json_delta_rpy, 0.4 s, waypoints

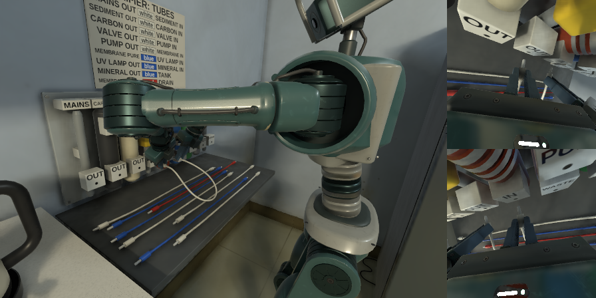R 570 14 121, 43 17 -89, -2 -98 -20, 12. L 575 106 118, 42 -41 -81, 0 -89 45, 13. Base. Camera -8 631 427, 49 -82 -30, -85 -52 4

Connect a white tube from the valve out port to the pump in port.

{"right": {"position": {"x": 4.4, "y": 0.6, "z": 0.0}, "grip": 0.00}, "left": {"position": {"x": 4.1, "y": -2.4, "z": 1.0}, "grip": 0.00}}
